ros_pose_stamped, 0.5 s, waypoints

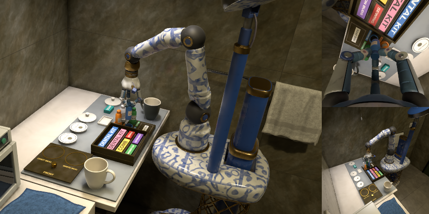R 399 -58 997, -1 1 -100, 100 0 -1, 16, tips 0 -17 145, 14 8 145, -13 7 145. Base. Camera -69 1313 1798, 19 -85 -48, -95 -28 11
pose: {position: {x: 0.3994, y: -0.0581, z: 0.9975}, orientation: {x: -0.706, y: -0.708, z: 0.000, w: 0.007}}
gripper: {position: 0.0164}
thumb: {thumb_x: 0.0000, thumb_y: -0.0173, thumb_z: 0.1455}
index: {index_x: 0.0137, index_y: 0.0079, index_z: 0.1450}
middle: {middle_x: -0.0135, middle_y: 0.0074, middle_z: 0.1450}
base: {forward: 0.0000, left: 0.0000, turn_left: 0.000}

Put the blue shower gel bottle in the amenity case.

pose: {position: {x: 0.3954, y: -0.0648, z: 0.9689}, orientation: {x: -0.706, y: -0.708, z: 0.005, w: 0.004}}
gripper: {position: 0.0016}
thumb: {thumb_x: 0.0000, thumb_y: -0.0115, thumb_z: 0.1430}
index: {index_x: 0.0059, index_y: 0.0037, index_z: 0.1408}
middle: {middle_x: -0.0056, middle_y: 0.0033, middle_z: 0.1409}
base: {forward: -0.0001, left: 0.0000, turn_left: 0.000}
